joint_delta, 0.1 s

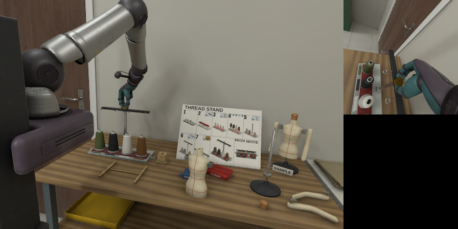R joints 28 57 38 78 3 35 -67, 653 51 255, -1 -1 -100, 57 82 -1, 19, tips 14 28 124, 24 62 125, 6 63 125, -10 40 61, -21 40 55. Torso joints 844. Base. Camera -409 -461 507, 94 23 -24, 24 -97 5

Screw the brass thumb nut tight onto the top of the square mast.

R361390311626580269803485t504524491i498489496m499489495r500501497l500500498 B500500500
